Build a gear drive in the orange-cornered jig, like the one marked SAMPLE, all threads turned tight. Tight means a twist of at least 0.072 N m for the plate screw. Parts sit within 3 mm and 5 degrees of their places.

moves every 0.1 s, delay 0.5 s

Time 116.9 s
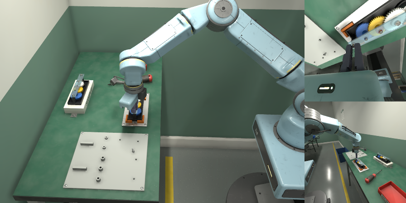C540 R485673438499600501555500584007e556586456

R500501499501553500500
R499501499500554500500
R499501499500554500500
R499501499500554500500
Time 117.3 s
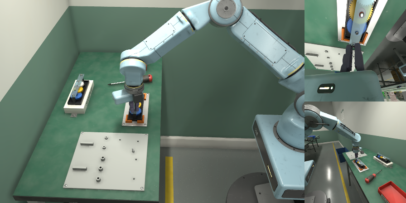C540 R485673437499600500598501521007e556582450

R499501499500555499500
R498501499500556499500e496499486
R498501499500557500500
R498501500500555500500
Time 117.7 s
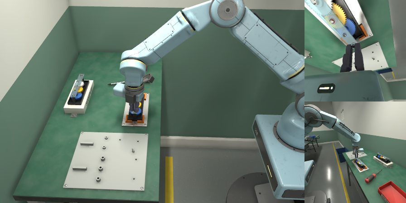C540 R485673437499600500588501452007e555580445

R498501500500556499500
R498501500499556500500
R498501501500555500500
R498501501500555500500
